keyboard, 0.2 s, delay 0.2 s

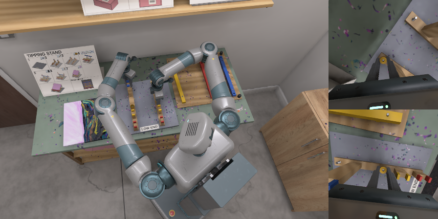R -25 1174 674, 0 100 -1, 22 -1 -98, 25. L -227 1175 805, 0 100 0, 83 0 -56, 25. Base. Camera 1228, 1 89 46, 100 -1 0

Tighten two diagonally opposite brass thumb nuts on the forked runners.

R> e23 x25 L> e23 x25
